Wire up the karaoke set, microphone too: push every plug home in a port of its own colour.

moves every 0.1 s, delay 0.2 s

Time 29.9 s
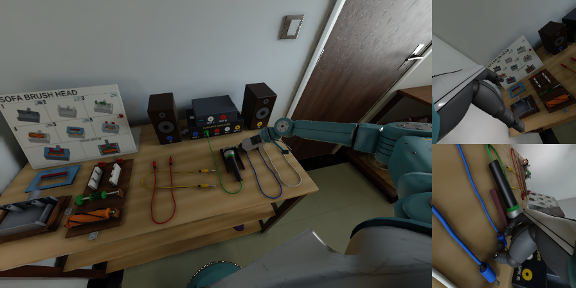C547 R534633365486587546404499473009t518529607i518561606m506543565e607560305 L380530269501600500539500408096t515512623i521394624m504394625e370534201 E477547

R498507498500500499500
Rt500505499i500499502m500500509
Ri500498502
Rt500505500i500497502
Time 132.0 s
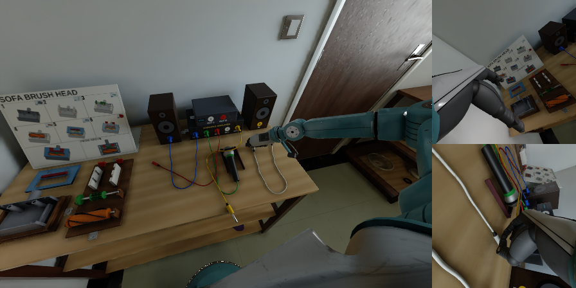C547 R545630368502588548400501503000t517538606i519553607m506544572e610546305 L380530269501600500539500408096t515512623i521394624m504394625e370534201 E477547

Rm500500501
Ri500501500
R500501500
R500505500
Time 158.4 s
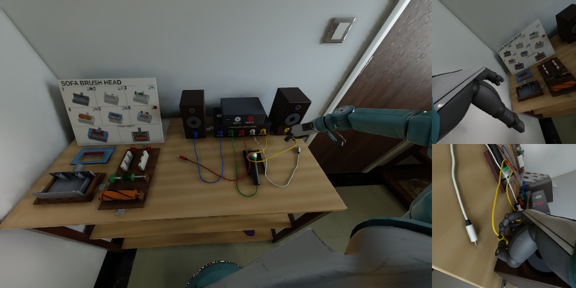C547 R593626378503589545400499509001t517534606i527556607m506545563e617547297 L380530270501600500539500408096t515512623i521394624m504394625e370534202 E477547

R499500505500500500500
R498501504i501490494
R497501503
R497501503
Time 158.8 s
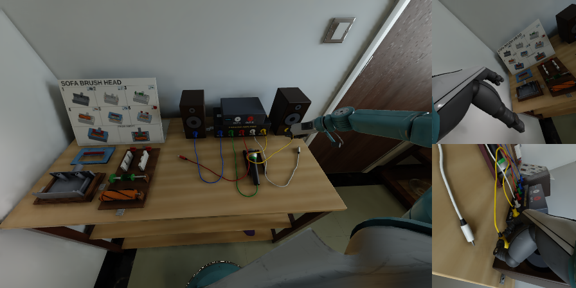C547 R593626380505588547401498515003t521533607i518557608m506545563e618547296 L380530270501600500539500408096t515512623i521394624m504394625e370534202 E477547

hold
hold
R500500501
hold
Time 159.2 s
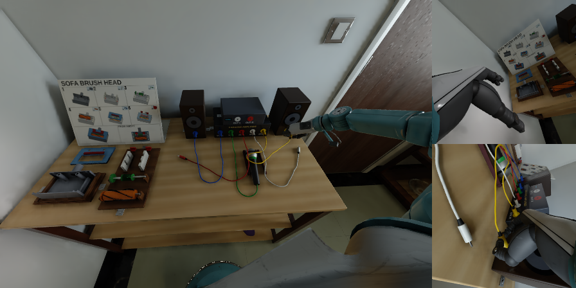C547 R592626381505588547401498515003t522534607i518557608m506545563e617547297 L380530270501600500539500408096t515512623i521394624m504394625e370534202 E477547

R500500500
R500500497
R500500493t498511494i502490494
R501500491
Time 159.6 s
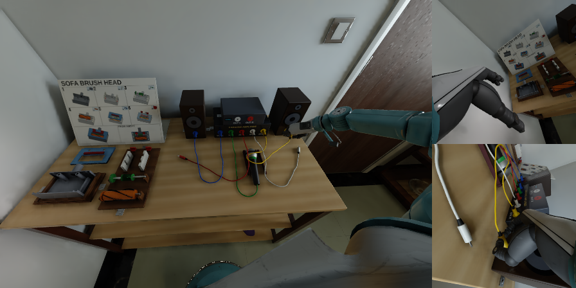C547 R592626381505588547401498515003t522534607i518557608m506545563e617547297 L380530270501600500539500408096t515512623i521394624m504394625e370534202 E477547

R501500491
R500500494
hold
hold
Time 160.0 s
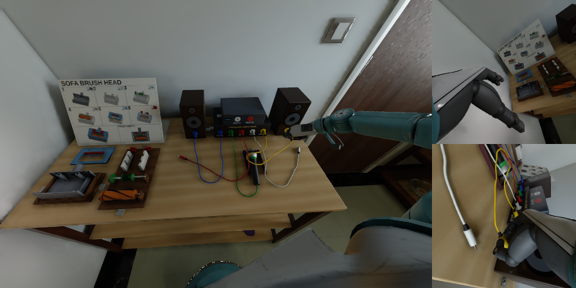C547 R592626378505588547401498515003t521534607i518557608m506545563e619546294 L380530270501600500539500408096t515512623i521394624m504394625e370534202 E477547

hold
R500499498
R501497494
R503492488500499499500t498511494
R504487481500498499500
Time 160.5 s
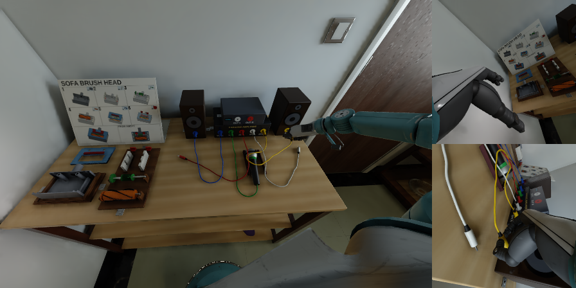C547 R592626377505588547401498514003t521534607i518557608m506545563e620546294 L380530270501600500539500408096t515512623i521394624m504394625e370534202 E477547

R508484472500496499500
R512483465500495499500
R516488459500493500500
R518497456500491500500
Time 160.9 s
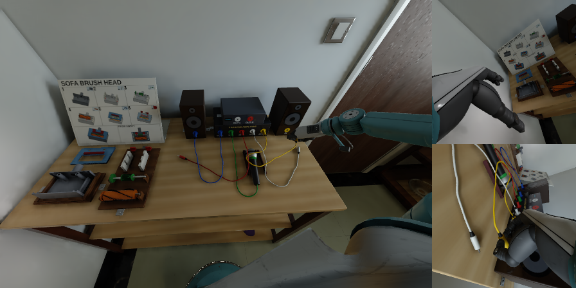C547 R594621369505588547401500511003t520534607i518558608m506545563e624543285 L380530270501600500539500408096t515512623i521394624m504394625e370534202 E477547

R517510459500491500500
R514520465499493500500
R510525475499495500500
R507526484500497500500e501511497
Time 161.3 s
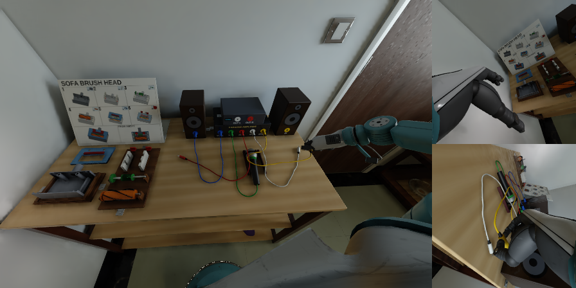C547 R601620351500588548400500500003t520534607i518558608m506545563e629540271 L380530270501600500539500408096t515512623i521394624m504394625e370534202 E477547

R504522492e500513501
R502517497e500510504
R500511500
R500507500t498508495i502492495
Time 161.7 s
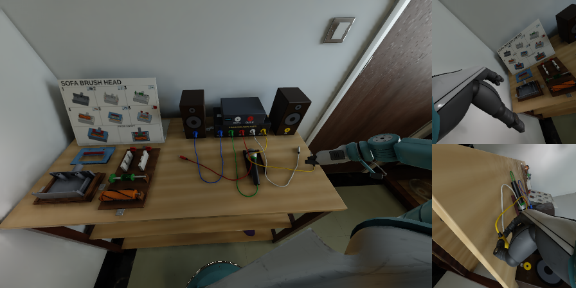C547 R604630343498588548400500495003t520534607i518558608m506545563e630543269 L380530270501600500539500408096t515512623i521394624m504394625e370534202 E477547

Rt499503499i500497499
Rt500499500i500501500
Rt501499500
Rt501498500i500502500
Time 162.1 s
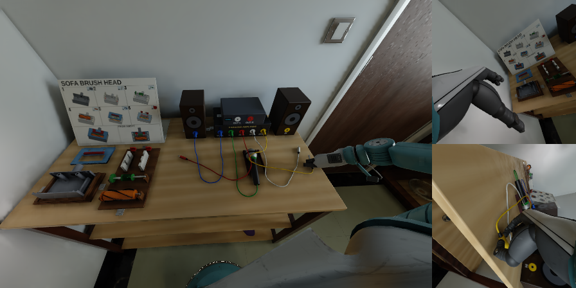C547 R604634343498588548400500495003t520533607i519558608m506545563e630545270 L380530270501600500539500408096t515512623i521394624m504394625e370534202 E477547

Rt500497500i500502499
Rt499494500i499506499m500499502
Rt497494501i499507499m500499505
Rt496495499i499506499m500500506
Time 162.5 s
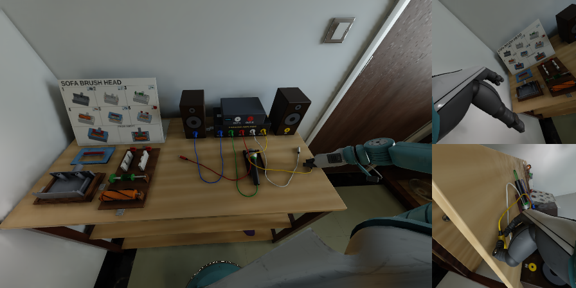C547 R604633343498588548400500495007t521531607i518561608m506545563e629545270 L380530270501600500539500408096t515512623i521394624m504394625e370534202 E477547

Rt498499499i500502500m500500506
Rt499502499i500499500m500500506
Rt500503499m500499505
Rt500507498i501494498m500499501
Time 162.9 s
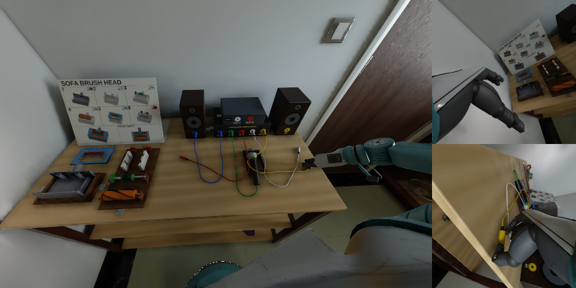C547 R604633343498588548400500495016t518525607i517568607m506544569e629545270 L380530270501600500539500408096t515512623i521394624m504394625e370534202 E477547

Rt501510496i502491496m500500497
Rt500505498i501495498m500500497
Rt500502500i500499500m500500497
Rt500499502m500500497
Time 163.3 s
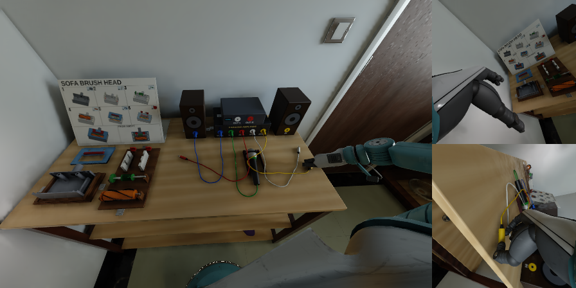C547 R604633343498588548400500495007t518531605i518563606m506543572e629545270 L380530270501600500539500408096t515512623i521394624m504394625e370534202 E477547

Rt500498502i499502502m500500497
R500499500t500499501i500500501
hold
Rt500498500i500501500
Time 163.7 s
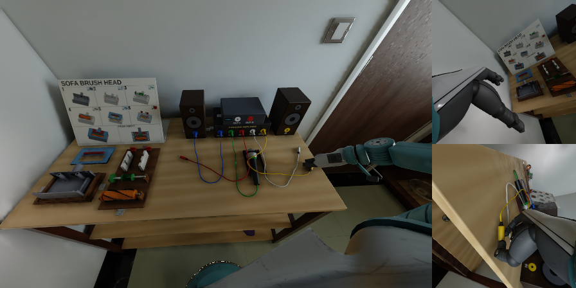C547 R604633343498588548400500495005t518533605i518562606m506544568e630545270 L380530270501600500539500408096t515512623i521394624m504394625e370534202 E477547

R500498500i500502500m500500501
R500495500m500500502
R500490500t500497501i500503501m500500506
R500483500i499502501m500500506
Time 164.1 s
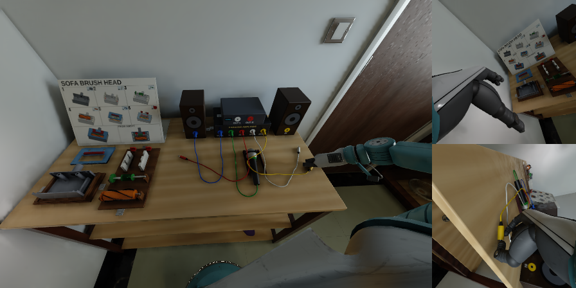C547 R604633343498588548400500495007t518531605i518563607m506544567e630544270 L380530270501600500539500408096t515512623i521394624m504394625e370534202 E477547

R501482500i499502501m500500505
R500490500
hold
hold
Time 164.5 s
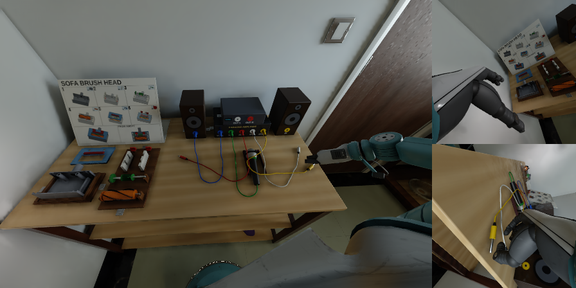C547 R604627343498588548400500495011t518528606i517566608m506543573e630543267 L380530270501600500539500408096t515512623i521394624m504394625e370534202 E477547

R500497500499503499500
R499493499499507497500
R498489498497512495500
R497486498496516493500
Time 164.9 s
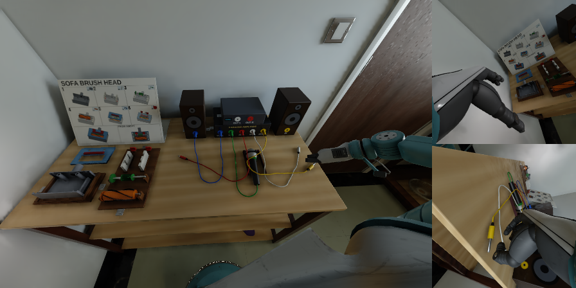C547 R604626343499588547400501497012t518528606i517566608m506543574e630542266 L380530270501600500539500408096t515512623i521394624m504394625e370534202 E477547

R497485498496520493500
R497486499496522494500
R496490499496520496500
R497496499497516498500
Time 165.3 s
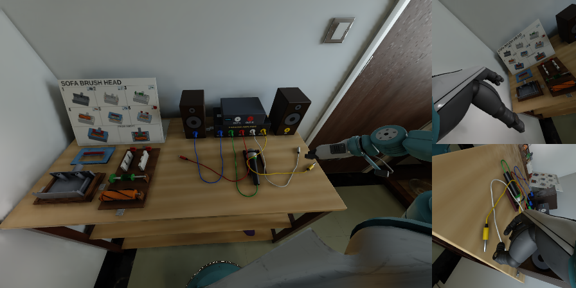C547 R604620342518589541402511519012t518528606i517566608m506543574e631534263 L380530270501600500539500408096t515512623i521394624m504394625e370534202 E477547

R498498498499514499500e493479512
R498498498499514499500e493482511
R497500497500513501500
R498502497502512502500
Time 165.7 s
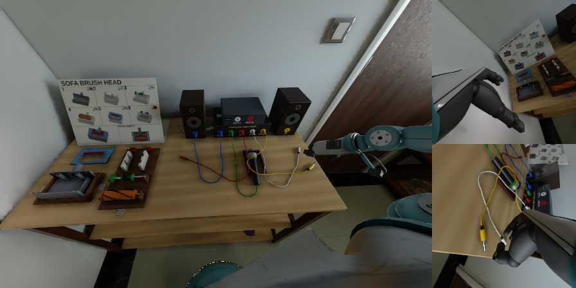C547 R603617341531590532411516542012t518528606i517566608m506543574e628522268 L380530270501600500539500408096t515512623i521394624m504394625e370534202 E477547

R499502498503512502500e507515486
R499503499503513502500
R499505498505514502500
R499507497508515503500
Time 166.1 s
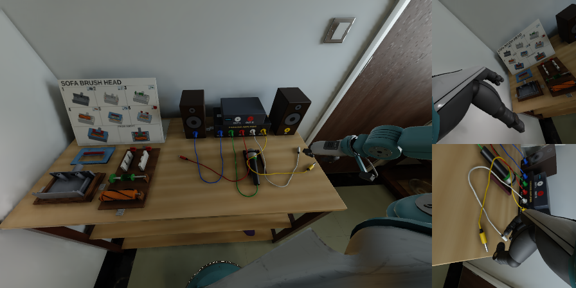C547 R602618340535590527420514558012t518528606i517566608m506543574e628523266 L380530270501600500539500408096t515512623i521394624m504394625e370534202 E477547

R499507497509513503500
R499505498507509502500
R498503499504505501500e501510493
R499501500502502501500
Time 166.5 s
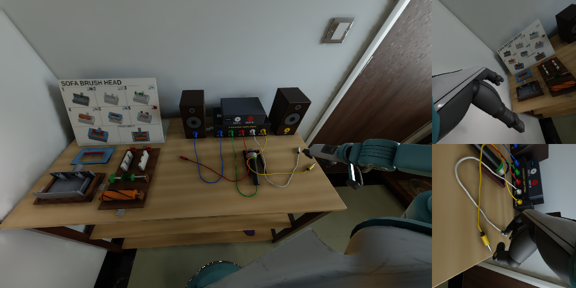C547 R602620339537588529433504574012t518528606i517566608m506543574e631535257 L380530270501600500539500408096t515512623i521394624m504394625e370534202 E477547

hold
hold
R500501500
R500508500500501500500
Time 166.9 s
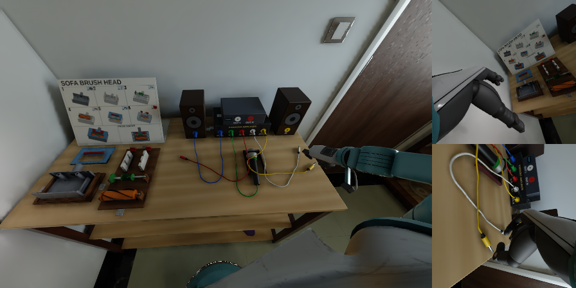C547 R601621339537588531436500577012t518528606i517566608m506543574e632538255 L380530270501600500539500408096t515512623i521394624m504394625e370534202 E477547

R501516500500502500500
R501524499500502500500
R500527499500502500500
R500522500
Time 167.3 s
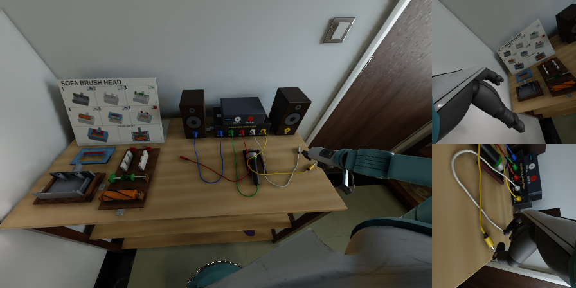C547 R602624339537588530437500578012t518528606i517566608m506543574e632540256 L380530270501600500539500408096t515512623i521394624m504394625e370534202 E477547

R500514500
hold
hold
hold
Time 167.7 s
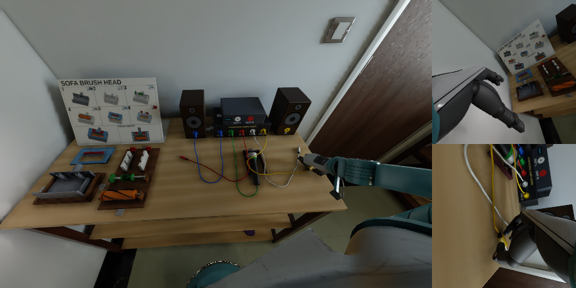C547 R602633339538588529439500579012t518528606i517566608m506543574e631546259 L380530270501600500539500408096t515512623i521394624m504394625e370534202 E477547

R500501500t500505500i501495500
hold
R500500500i501495500
Ri500495500
Rt500501500i500495500
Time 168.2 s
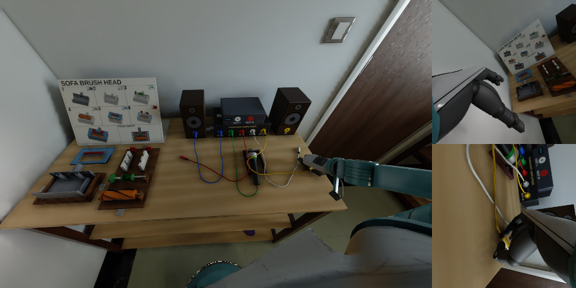C547 R602634339538588529439500579007t518531606i518563608m506543574e631546259 L380530270501600500539500408096t515512623i521394624m504394625e370534202 E477547

Ri500499500
Rt500501498i501497497m500500499
Rt501506496i502493495m500500497
Rt501509495i502490494
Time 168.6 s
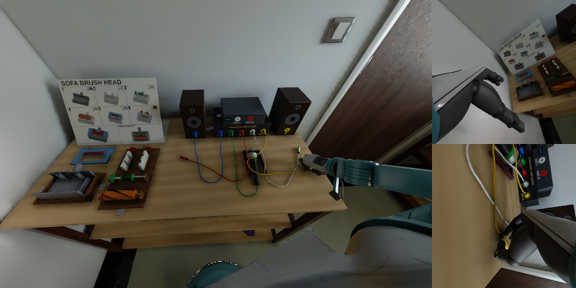C547 R602634339538588529439500579004t518533607i518559609m506543574e631546259 L380530270501600500539500408096t515512623i521394624m504394625e370534202 E477547

Rm500500497
Rt501510495i502489495m500500497
Rm500500497
Rm500500497
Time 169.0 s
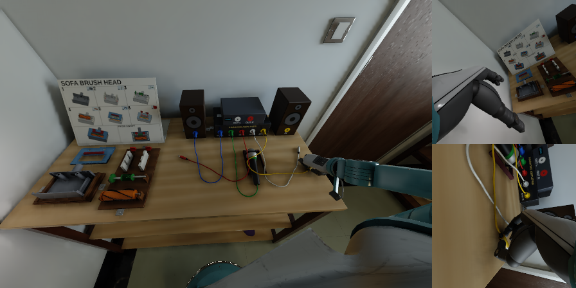C547 R602634339538588529439500579003t518533606i519559607m506543571e631546259 L380530270501600500539500408096t515512623i521394624m504394625e370534202 E477547

Rt501510495i500489494m500500497
hold
R500499500m500500497
R501495500
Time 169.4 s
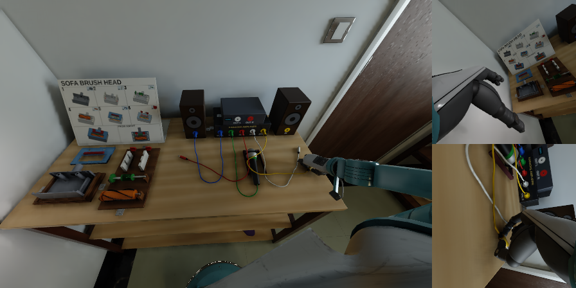C547 R602634339538588529439500579002t518533606i520558608m506543567e631546259 L380530270501600500539500408096t515512623i521394624m504394625e370534202 E477547

R500489502499499499500
R499481505497497499500m500501498
R497477511495493499500
R496475517492489498500
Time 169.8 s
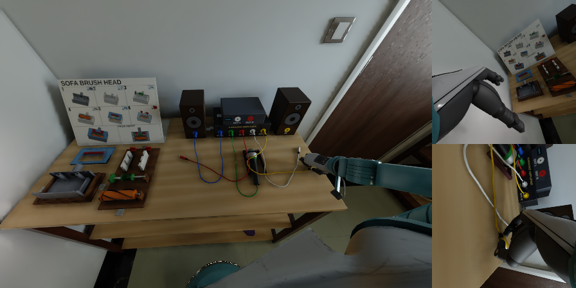C547 R602631339538588529439501579003t518533607i518559608m506543565e631544259 L380530270501600500539500408096t515512623i521394624m504394625e370534202 E477547

R494477522491486498500
R492483524492483498500
R491488525493482497500
R492493526495480498500
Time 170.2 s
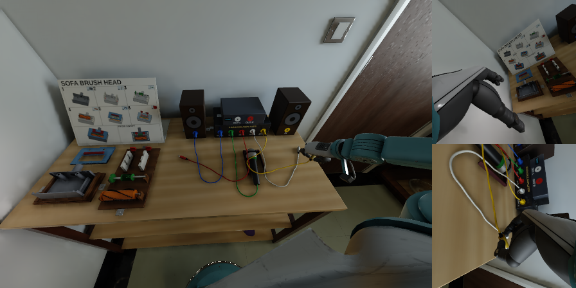C547 R600622345536590525428510568003t518533607i518559608m506544563e630532268 L380530270501600500539500408096t515512623i521394624m504394625e370534202 E477547

R492497526497478500500
R493500525500476502500
R493503525502475504500
R494507524504474506500
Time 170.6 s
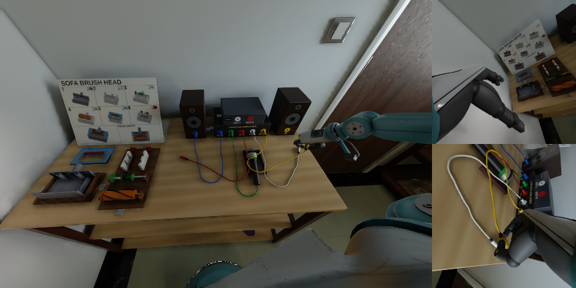C547 R597619356531591528412517544003t519533607i518559608m506544563e627532278 L380530270501600500539500408096t515512623i521394624m504394625e370534202 E477547

R494510523505475508500
R495512522504478508500
R497512520503483507500
R498510516503489504500
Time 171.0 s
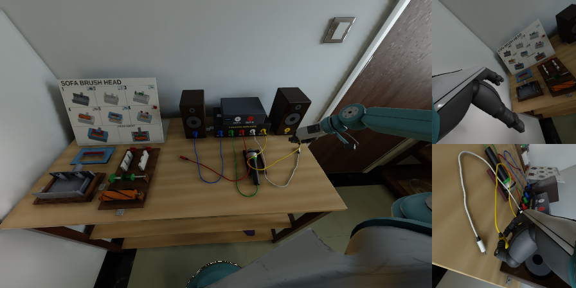C547 R593621367511591539401508509003t519533607i518559608m506544563e624542287 L380530270501600500539500408096t515512623i521394624m504394625e370534202 E477547

R499506511502495502500
R500503506
R500502502500499500500
hold
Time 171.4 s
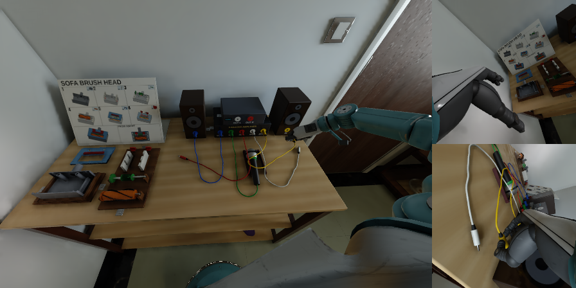C547 R592625374496590543400500491003t519533607i518559608m506544563e618550295 L380530270501600500539500408096t515512623i521394624m504394625e370534202 E477547

hold
hold
R500499503
R500499507
R499500508
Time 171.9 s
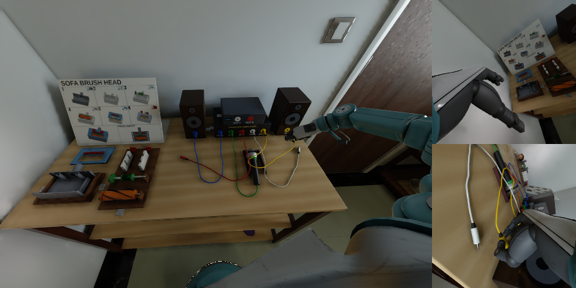C547 R591626374496590543400500490003t519533606i518559608m506544563e618551296 L380530270501600500539500408096t515512623i521394624m504394625e370534202 E477547

R498500507
R499499507
R500500506
R501500505
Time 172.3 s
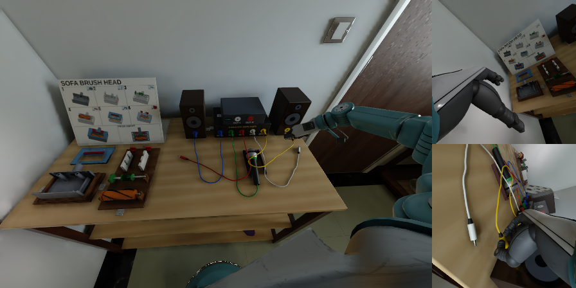C547 R591626377496590543400500490003t519533606i518559608m506544563e616552298 L380530270501600500539500408096t515512623i521394624m504394625e370534202 E477547

R500500504
R501500504
R501500503
R501500502
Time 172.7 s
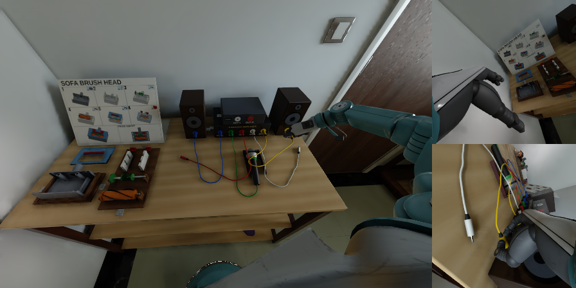C547 R591625379496590543400500490003t519533606i518559608m506544563e614554300 L380530270501600500539500408096t515512623i521394624m504394625e370534202 E477547

R501500501
hold
Rt500511494m500501500
Rt500514492i503486492
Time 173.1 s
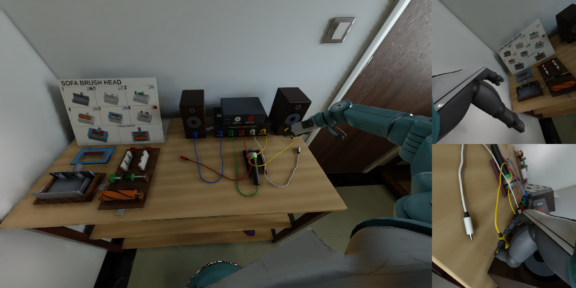C547 R591626380496590543400500490003t518533607i518559608m506544563e613554300 L380530270501600500539500408096t515512623i521394624m504394625e370534202 E477547

R500500504t502522485i505479485m500500501
R500500507t503527481i506475480
R499500508t503527480
R500499509t503528479i506473479m500500499
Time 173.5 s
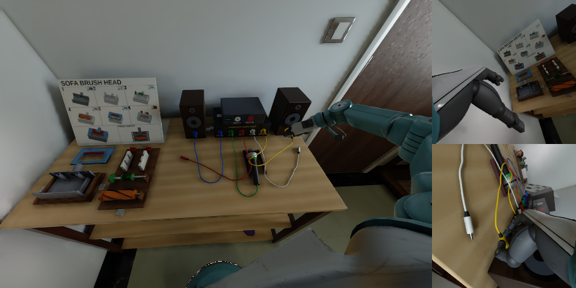C547 R592625381496590543400500491004t518533606i518559608m506545563e613555301 L380530270501600500539500408096t515512623i521394624m504394625e370534202 E477547

R500499511
R500500511i506473479
R500500512
R500499513
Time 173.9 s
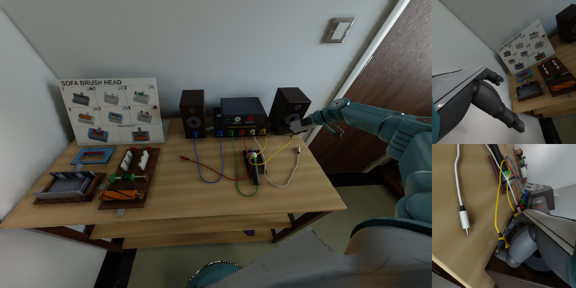C547 R591625384496590543400500490003t519534607i519559608m506545563e610556304 L380530270501600500539500408096t515512623i521394624m504394625e370534202 E477547

R500498515
R499498515t501526481
R499497511
hold
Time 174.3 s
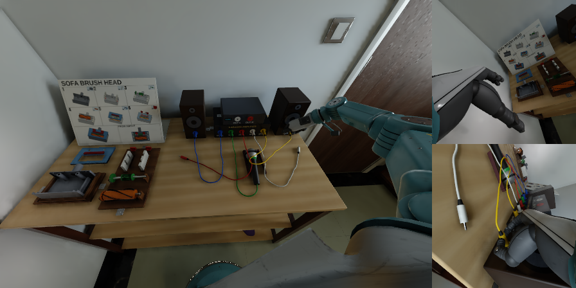C547 R591626387496590543401500490001t521536605i519559609m506545563e605558308 L380530270501600500539500408096t515512623i521394624m504394625e370534202 E477547

hold
hold
R500498503
R501499499t500520487i504478485
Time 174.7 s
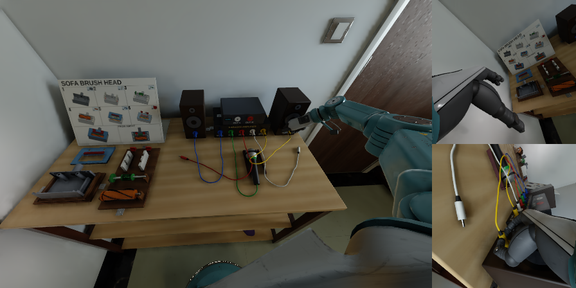C547 R591626388496591542401500489001t521536605i519559609m506545563e604559309 L380530270501600500539500408096t515512623i521394624m504394625e370534202 E477547

Rt500507496i501491496
Rt501500500i500501500
R500500500t500499500
Rt500498500i500502500
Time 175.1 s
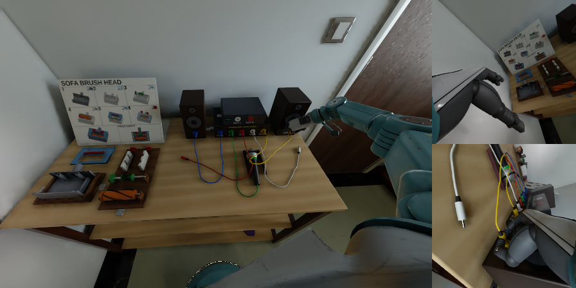C547 R591626387496590543400500490002t521535606i518559609m506545563e606558307 L380530270501600500539500408096t515512623i521394624m504394625e370534202 E477547

Rt500498500i500502500
Rt500497500i500502500
R500500500
R500499500i500502500
